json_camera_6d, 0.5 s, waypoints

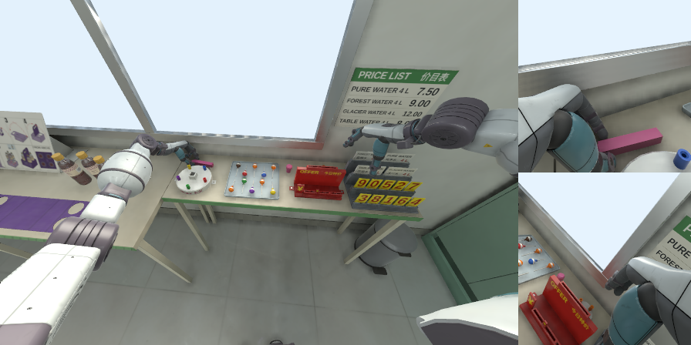R 360 -56 614, -3 60 80, -30 -77 57, 119, tips 21 -14 152, 30 130 154, 6 130 154. L -357 -67 951, 48 63 61, -19 75 -63, 13, tips 21 -35 153, 23 -82 155, 9 -54 92. Base. Camera 679, 0 -68 -74
{"right": {"position": [0.360, -0.056, 0.614], "rotation": [-0.955, 0.219, -0.200, -0.295, -0.768, 0.568], "gripper": 0.119, "thumb": [0.021, -0.014, 0.152], "index": [0.030, 0.130, 0.154], "middle": [0.006, 0.130, 0.154]}, "left": {"position": [-0.357, -0.067, 0.951], "rotation": [0.856, -0.186, -0.482, -0.190, 0.754, -0.629], "gripper": 0.013, "thumb": [0.021, -0.035, 0.153], "index": [0.023, -0.082, 0.155], "middle": [0.009, -0.054, 0.092]}, "base": [0.000, 0.000, 0.000]}

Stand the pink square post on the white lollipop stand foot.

{"right": {"position": [0.360, -0.056, 0.613], "rotation": [-0.955, 0.219, -0.201, -0.296, -0.768, 0.568], "gripper": 0.119, "thumb": [0.021, -0.014, 0.152], "index": [0.030, 0.130, 0.154], "middle": [0.006, 0.130, 0.155]}, "left": {"position": [-0.347, -0.065, 0.949], "rotation": [0.850, -0.165, -0.501, -0.220, 0.752, -0.622], "gripper": 0.013, "thumb": [0.021, -0.034, 0.153], "index": [0.023, -0.081, 0.155], "middle": [0.009, -0.055, 0.093]}, "base": [0.000, 0.000, 0.000]}
